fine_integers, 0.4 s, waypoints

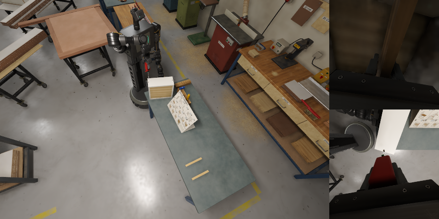R 442 -214 535, 0 0 -100, 99 -15 0, 42. L 541 -73 140, 79 -61 1, 61 79 0, 30. Base. Camera 1291 -880 1575, -31 36 -88, 71 70 4
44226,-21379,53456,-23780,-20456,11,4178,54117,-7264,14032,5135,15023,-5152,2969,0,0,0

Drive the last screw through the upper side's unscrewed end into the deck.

44210,-21363,53560,-23779,-20455,13,3227,54237,-7384,13973,5140,15056,-5146,2969,-11,0,-2
